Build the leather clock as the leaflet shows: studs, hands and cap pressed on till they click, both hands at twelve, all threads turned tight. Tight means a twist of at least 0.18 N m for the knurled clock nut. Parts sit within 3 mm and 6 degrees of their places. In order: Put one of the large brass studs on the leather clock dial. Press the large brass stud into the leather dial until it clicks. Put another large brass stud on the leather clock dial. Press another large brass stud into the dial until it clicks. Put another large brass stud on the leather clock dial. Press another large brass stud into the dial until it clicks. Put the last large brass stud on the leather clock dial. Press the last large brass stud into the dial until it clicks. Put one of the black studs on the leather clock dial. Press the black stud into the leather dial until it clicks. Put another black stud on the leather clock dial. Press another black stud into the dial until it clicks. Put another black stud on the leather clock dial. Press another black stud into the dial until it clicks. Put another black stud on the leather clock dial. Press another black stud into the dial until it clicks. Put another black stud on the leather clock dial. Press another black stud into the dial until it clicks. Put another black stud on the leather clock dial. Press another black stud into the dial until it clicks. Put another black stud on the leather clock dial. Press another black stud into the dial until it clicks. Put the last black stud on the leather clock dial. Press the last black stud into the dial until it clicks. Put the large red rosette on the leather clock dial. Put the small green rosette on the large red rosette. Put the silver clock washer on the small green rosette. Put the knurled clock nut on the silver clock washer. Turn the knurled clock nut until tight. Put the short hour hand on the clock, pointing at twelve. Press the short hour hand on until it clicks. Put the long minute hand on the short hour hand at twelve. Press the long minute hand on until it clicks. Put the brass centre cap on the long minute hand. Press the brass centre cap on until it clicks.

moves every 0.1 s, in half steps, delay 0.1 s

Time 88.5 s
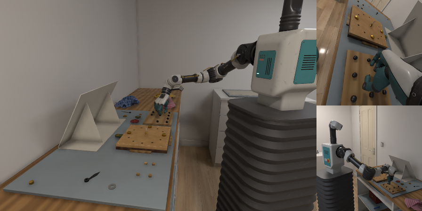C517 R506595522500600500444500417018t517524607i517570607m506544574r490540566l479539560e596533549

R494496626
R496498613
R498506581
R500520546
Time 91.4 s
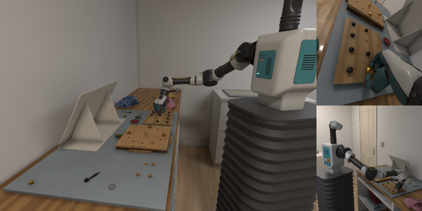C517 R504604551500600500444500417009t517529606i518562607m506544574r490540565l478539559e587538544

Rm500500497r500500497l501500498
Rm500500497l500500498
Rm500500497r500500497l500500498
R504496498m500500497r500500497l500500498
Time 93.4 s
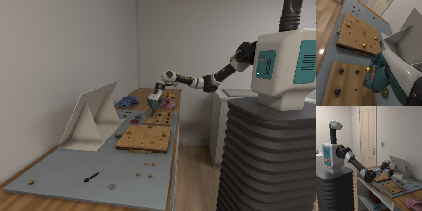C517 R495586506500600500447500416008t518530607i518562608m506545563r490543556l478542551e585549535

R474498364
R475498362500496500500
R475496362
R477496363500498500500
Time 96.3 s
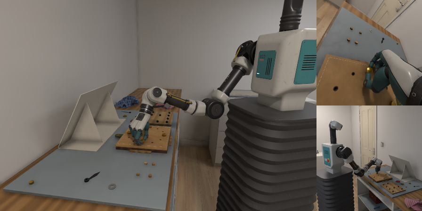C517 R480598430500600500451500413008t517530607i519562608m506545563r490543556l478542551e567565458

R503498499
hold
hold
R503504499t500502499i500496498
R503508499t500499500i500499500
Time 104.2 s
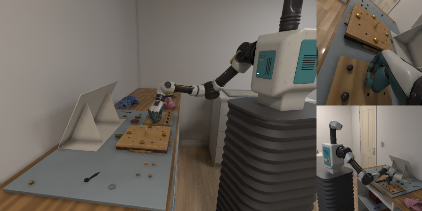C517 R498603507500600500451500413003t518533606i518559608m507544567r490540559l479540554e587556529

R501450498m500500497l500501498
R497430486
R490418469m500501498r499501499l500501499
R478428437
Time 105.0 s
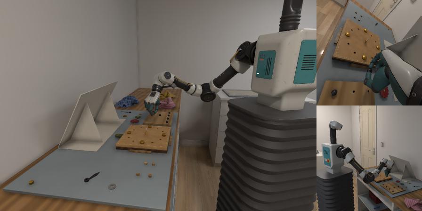C517 R491586490500600500451500413003t518533606i518559608m507545563r490542556l478542551e577559518

R453496374
R456496376
R456496376
R455496375
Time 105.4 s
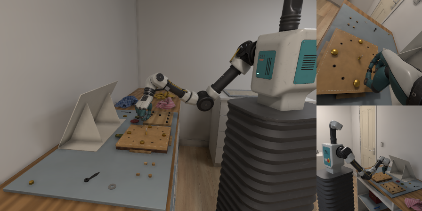C517 R481586466500600500451500413003t518533606i518559608m507545563r490543556l478542551e565564489

R453494376
R460502388
R470516412
R482530444
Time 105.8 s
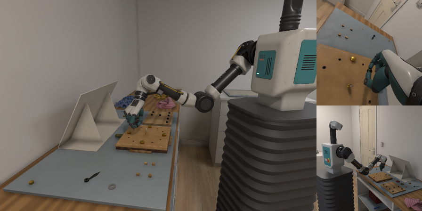C517 R472586442500600500451500413003t518533606i518559608m507545563r490543556l478542551e557558467

R492536476
R501534496
R503524499
R503510499
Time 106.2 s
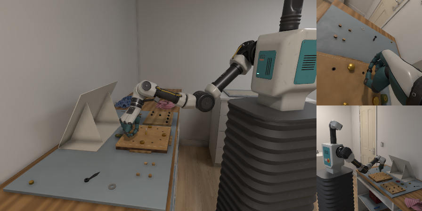C517 R469593435500600500451500413003t518533606i518559608m507545563r490543556l478542551e556556462

R502502497
hold
hold
hold
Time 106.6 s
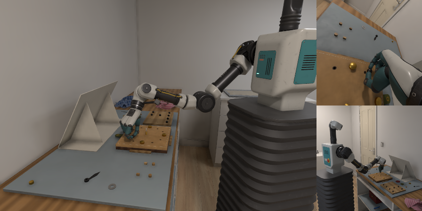C517 R469595435500600500451500413003t518533606i518559608m507545563r490543556l478542551e557557462

R503502499
R506510499
R506514499
R504512498
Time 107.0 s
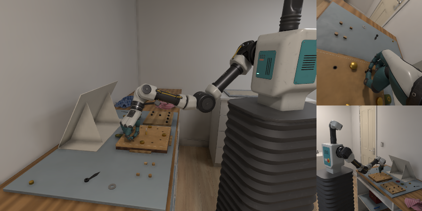C517 R469597435500600500451500413003t518533606i518559608m507545563r490543556l478542551e557557462

R501506498
R503502499
hold
hold
hold
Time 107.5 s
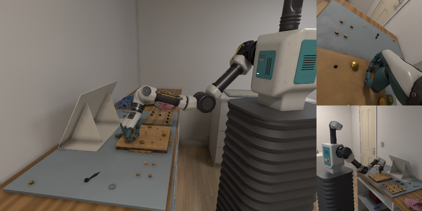C517 R469598435500600500451500413003t518533606i518559608m507545563r490543556l478542551e557558462

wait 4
R503502499t500502499i501497498
R504508501t500499500i500499500
Rt500498500i500502500
R503502499t500495502i499504500
Rt500493502i499508500m500499503r500499502l500499501
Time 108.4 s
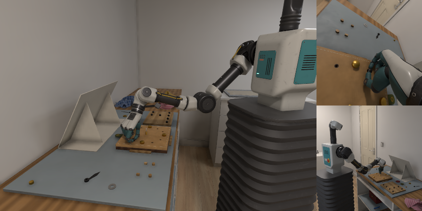C517 R470600435500600500451500413005t518532606i518560608m507545563r490543556l478542551e558558462

R501494498t500495500i499507500m500499506r500496503l500500503
R503480499i500504500m500500507r500499505l500499503
R505468503i500501500m500500506r500499503l501498506
R512474515m500500506r500501505
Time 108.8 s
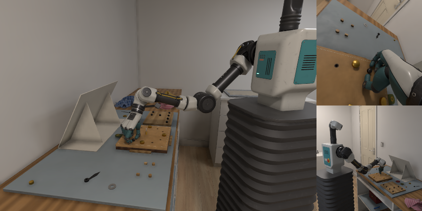C517 R470599435500600500451500413014t518526607i517567608m507544568r490540559l478541554e558558462

R518488527r500499505l500500503
R516506526r500499505l500500502
R509512516r500500502
R505520503r500500501
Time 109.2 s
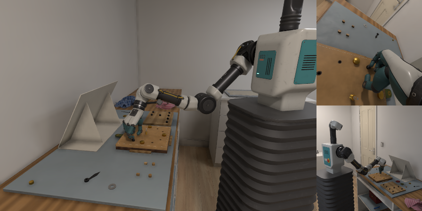C517 R472596439499600500451500413014t518526606i517567608m507544574r490540565l478540558e559560465

R504526501
R504532501
R505538503
R507536504i499503505
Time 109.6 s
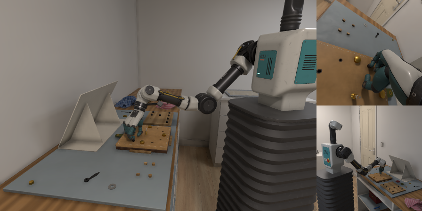C517 R472598439498600499451498413013t518526606i518565604m507544574r490540566l478539559e560560466

R508534506i499503507
Ri498504508
Ri498505509
Ri498506509
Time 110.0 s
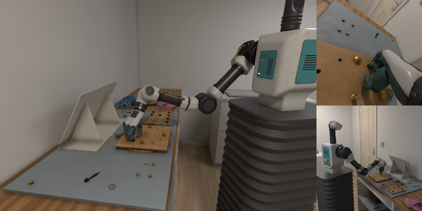C517 R471598439497600498451496413012t518526606i518565603m507544574r490540566l478539559e560560466

R508532506i498507510
R508526506
R507518504i498508509
R507510504
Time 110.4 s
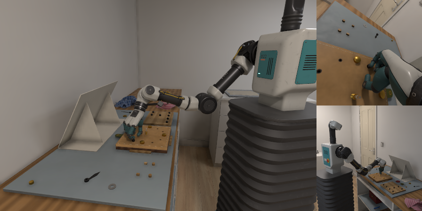C517 R472598439497600498451496413013t518526606i518565607m507544574r490540566l478539559e560561466

R503502502
R503494499
R504478501i498506504
R507458504
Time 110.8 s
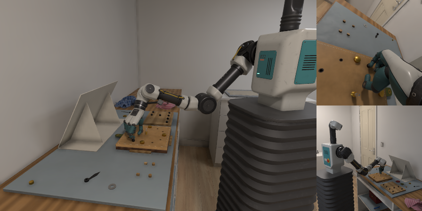C517 R472596440499600499451499413015t518526606i517569612m507544574r490540566l478539559e560561466

R520448528i500500498
R543458568i501495495
R567478601i501495495
R575492617
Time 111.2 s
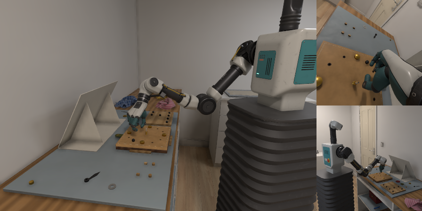C517 R477589449499600500451500413015t518526606i517569610m507544574r490540566l478539559e561563471

R578496621
R577500622i500499499
R577498618
R575498614
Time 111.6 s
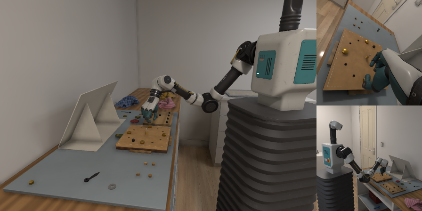C517 R492588473499600500451500413014t518526606i517567608m507544574r490540566l478539559e574568497

R571498606
R561498595
R555496583
R547504573
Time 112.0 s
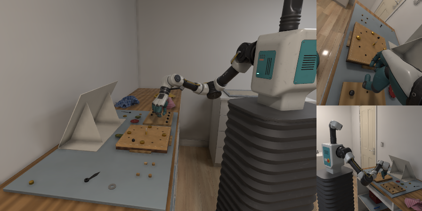C517 R506589493499600500451500413014t518526606i517567608m507544574r490540566l478539559e590556531

R540522561
R527538545
R513546523
R504542505
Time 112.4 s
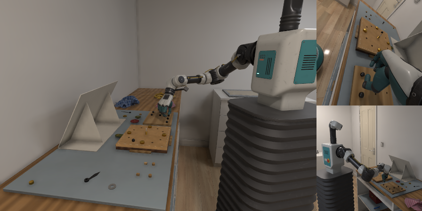C517 R513594504500600500451500413014t518526606i517567608m507544574r490540566l478539559e598535548

R499530497
R499516497
hold
hold
